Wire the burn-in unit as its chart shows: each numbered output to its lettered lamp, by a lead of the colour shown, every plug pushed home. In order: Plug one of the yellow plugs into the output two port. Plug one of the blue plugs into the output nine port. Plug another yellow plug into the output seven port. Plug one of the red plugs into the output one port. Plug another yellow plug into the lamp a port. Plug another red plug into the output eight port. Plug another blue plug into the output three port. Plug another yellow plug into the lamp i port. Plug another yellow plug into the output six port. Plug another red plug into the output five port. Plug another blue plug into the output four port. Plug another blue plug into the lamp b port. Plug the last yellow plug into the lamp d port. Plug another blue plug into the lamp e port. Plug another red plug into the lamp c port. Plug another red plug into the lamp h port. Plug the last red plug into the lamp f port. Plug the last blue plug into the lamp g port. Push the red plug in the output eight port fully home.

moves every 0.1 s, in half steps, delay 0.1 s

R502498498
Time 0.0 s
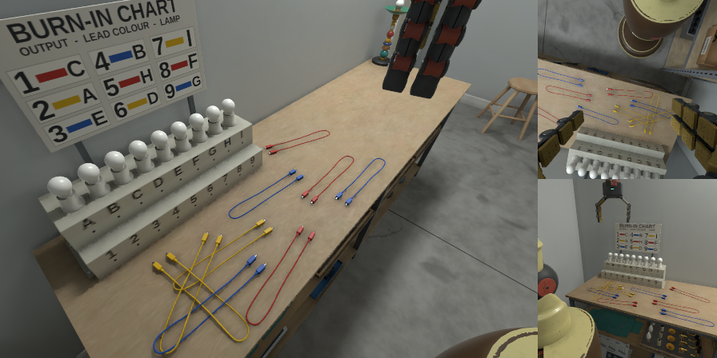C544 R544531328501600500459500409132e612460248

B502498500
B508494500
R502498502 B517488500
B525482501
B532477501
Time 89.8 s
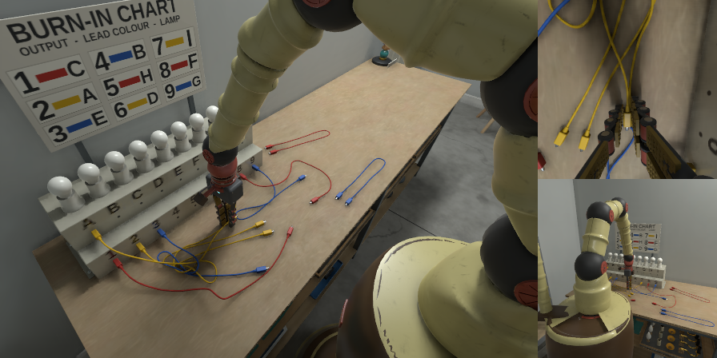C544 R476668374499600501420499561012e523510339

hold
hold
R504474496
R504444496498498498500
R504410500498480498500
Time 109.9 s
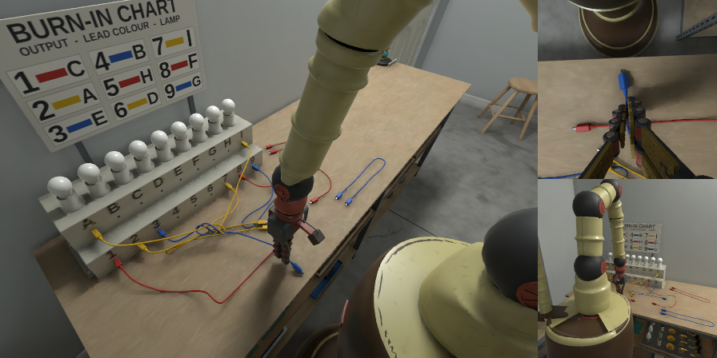C544 R517664342501600500434500425002e541494324

R502514498
hold
hold
hold
hold
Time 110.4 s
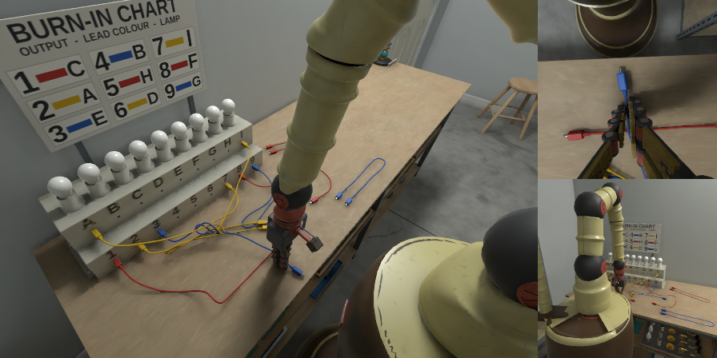C544 R516668341500600500434500425006e539497325

hold
hold
hold
hold
R500468504500502500500
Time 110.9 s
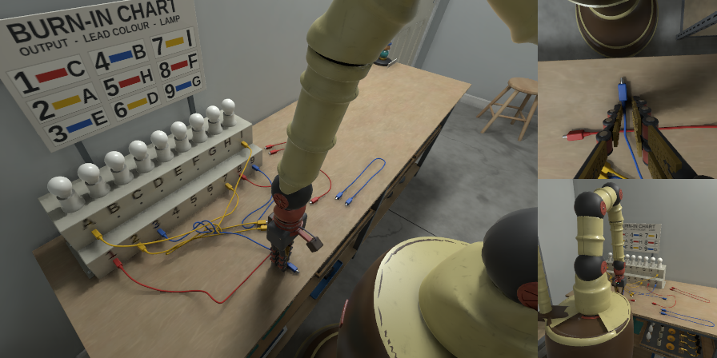C544 R516668341500600500434500425016e539497325

R497442510500508500500
R493440517500536500500
R490456523500566500528
R485472531500582500500
R485480533498586500500
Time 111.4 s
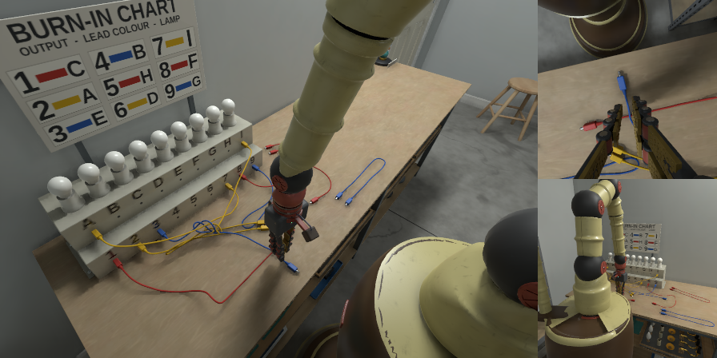C544 R515657345500600500417500444016e545490322

R488486529498586500500
R488488529500586500500
R488492527500584500500
R488494527500584500500
R488496527502584500500
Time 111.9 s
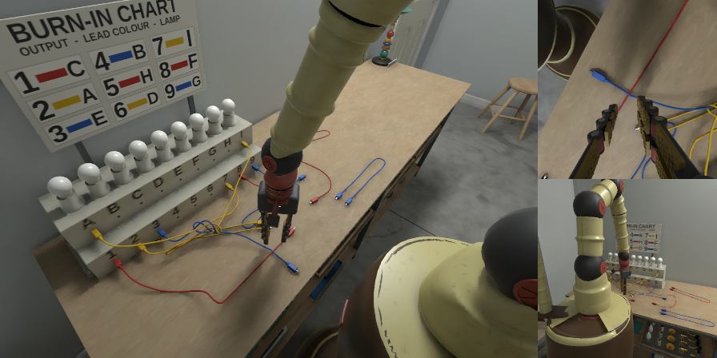C544 R511654353500600500402500519037e545489325

R488496527502584500500
R488496527500586502500
R488496529500586502500
R487498531500584502500
R483496533500584500500
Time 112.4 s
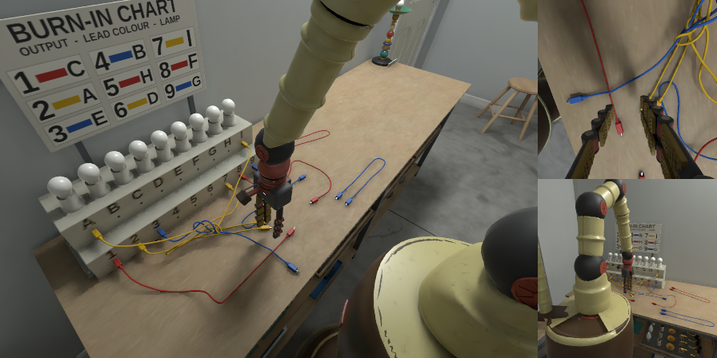C544 R507654360500600500444500583044e544491329

R483498535500584500500
R483496537502576500500
R490496523500548500500
hold
hold
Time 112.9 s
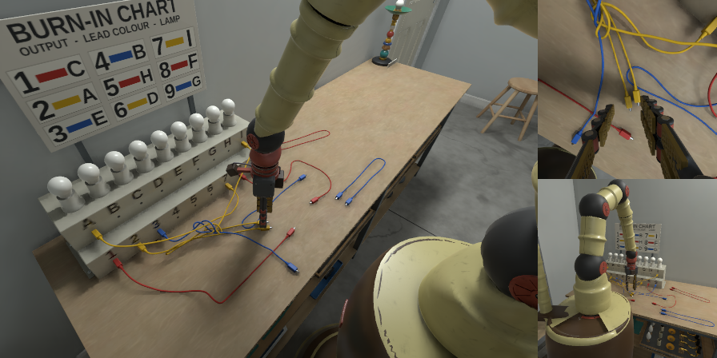C544 R503654369500600500507500600044e542493333

R502498498
hold
hold
hold
R502498498
hold
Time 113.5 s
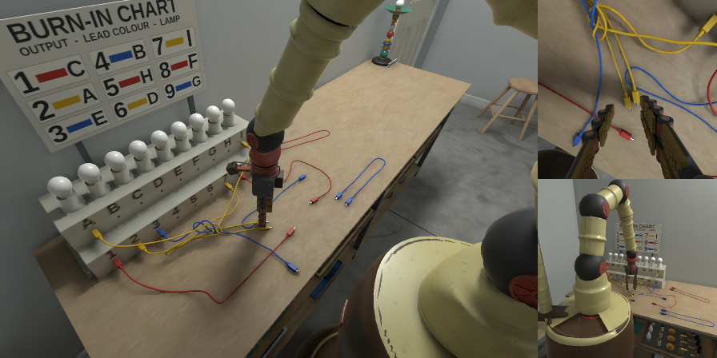C544 R503654369500600500508500600044e542494333

hold
hold
R514504499502494500479
R528512500502488500500
R540518501500482500500
R542520502500478500500
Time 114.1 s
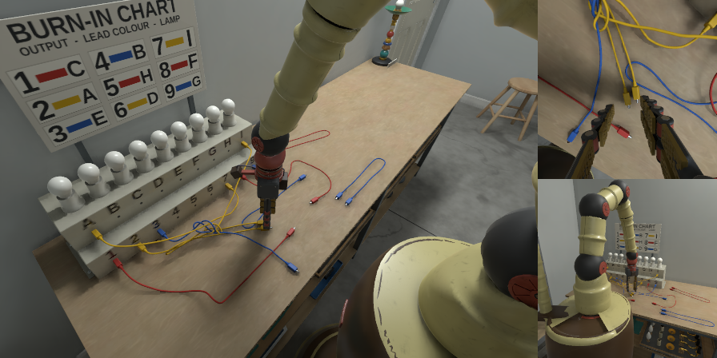C544 R506656369500600500502500600043e542494334

R540526501500480500500
R532532501500484500500
R518538500500490500500
R504540498
R484528497
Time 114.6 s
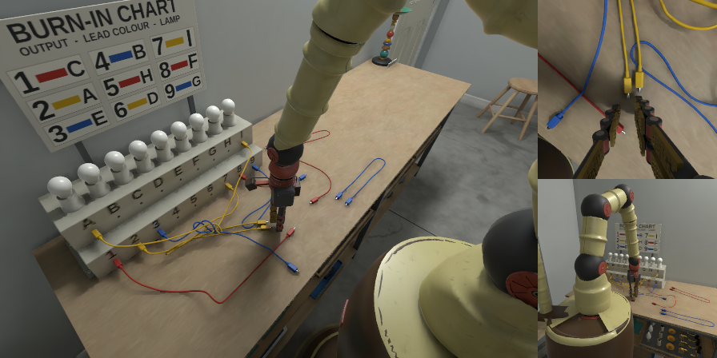C544 R514665370500600500488500599023e543498339

R466512493
R453500492
R455500490
R462500493
R470500496
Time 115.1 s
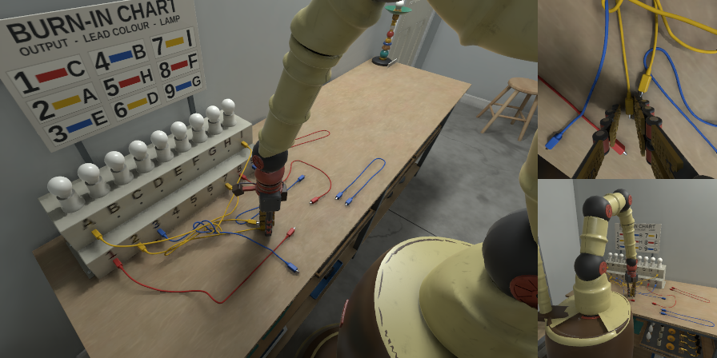C544 R505668368501600500488500599023e537502339

R484500497
hold
hold
hold
R500500500502500502490
R500500500500500502490
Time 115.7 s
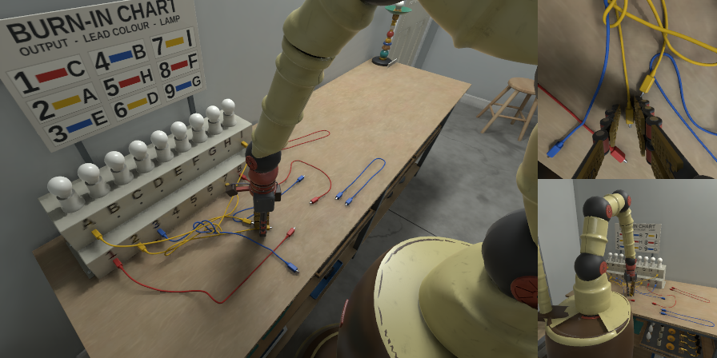C544 R502668368500600500488500599023e535503338

R500500500500500500490
hold
R500500500502500500482
hold
R502498500500500502500
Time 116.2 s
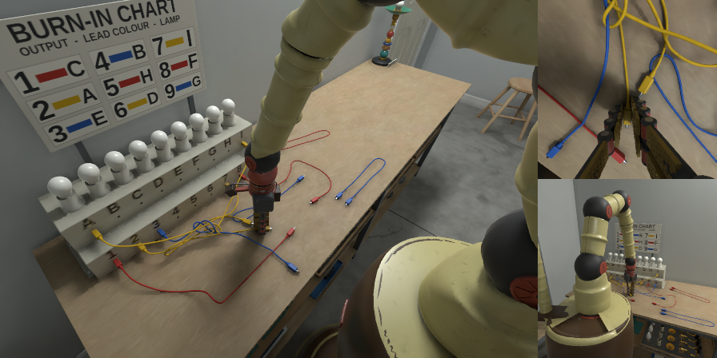C544 R502668368501600500488500599013e535503338

hold
hold
hold
hold
R502472498
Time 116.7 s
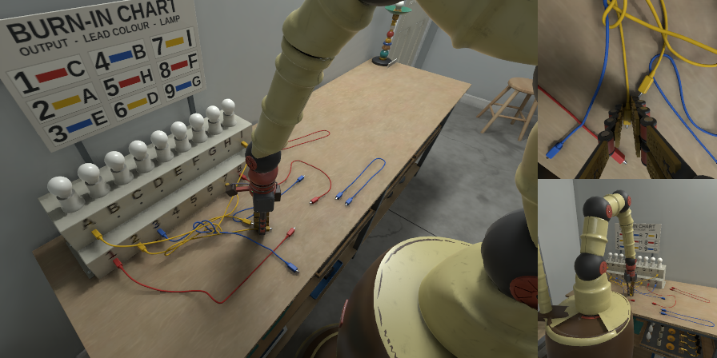C544 R502668368500600500488500599012e535503338

R502444498500496500500
R498420502500468500500
R494416503500440500500
R483424509500424498500
R473438516500418498500
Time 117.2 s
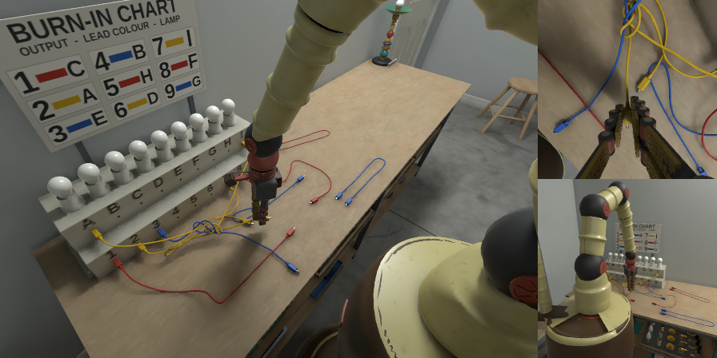C544 R501655369499600500466499594012e541494333

R464454521500416498500
R458466525500416500500
R456478526500416500500
R455484528500416500500
R453492528502416500500
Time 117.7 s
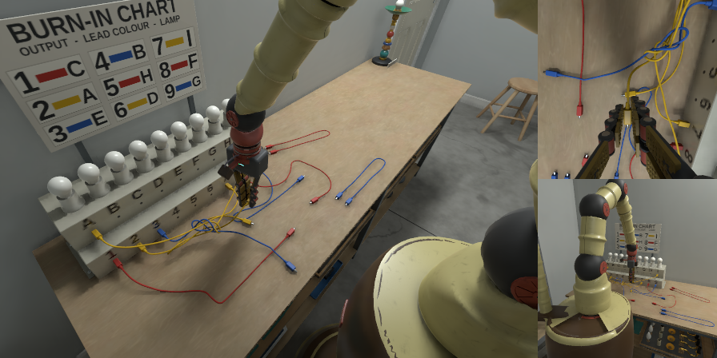C544 R491644374500600500410500545012e540491332

R451496528502416500500
R452504526502416500500
R451508530502416502500
R451520530502418502500
R453532530502420502500
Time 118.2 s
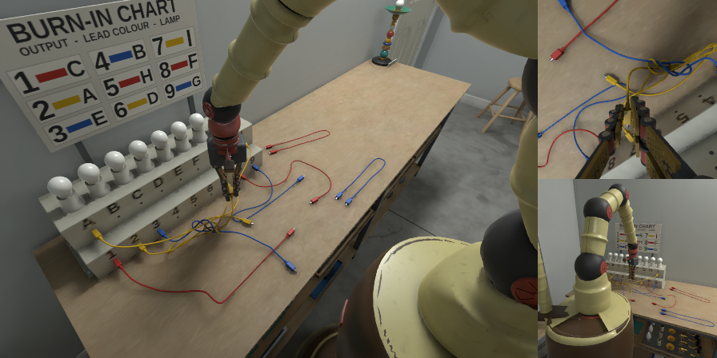C544 R478644382500600500405500469012e533497336

R458552527502430500500
R466566523502446500500
R479566516502470502500
R489552509
R498526504502498502500
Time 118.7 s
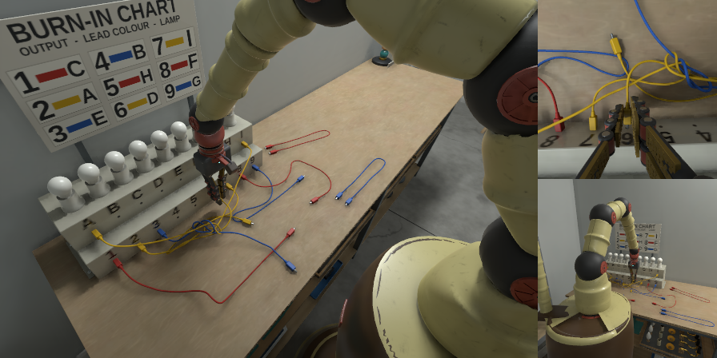C544 R467659389500600500435500424012e523511344

hold
hold
hold
hold
R500498500
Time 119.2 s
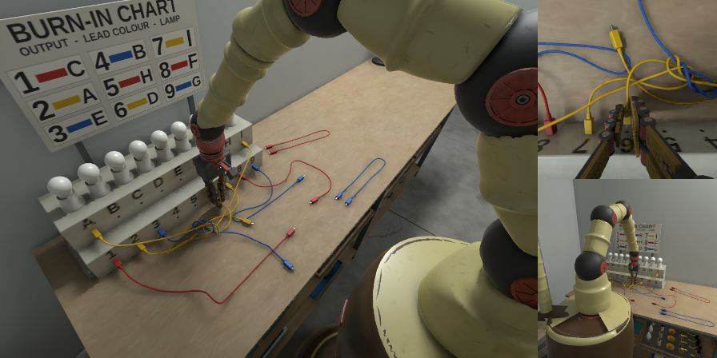C544 R467663390499600501435500424012e522514345

R496496502
R494496503
R492496505
R492496505
R494494505
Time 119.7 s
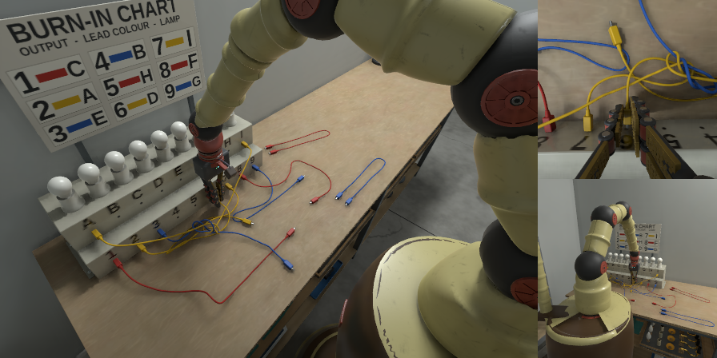C544 R465663391499600501435500424012e521515345

R489494509502500504500
R487494511
R483494511
R483494511
R481494512504498504500
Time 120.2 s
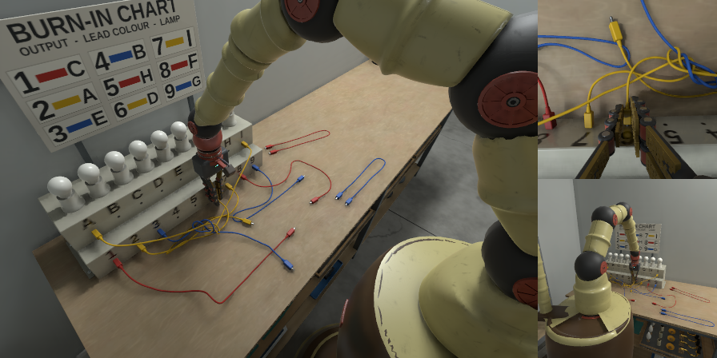C544 R465663392500600500435500424012e521516346

hold
hold
R496496502502500502500
R504498496500500500500
R506500495
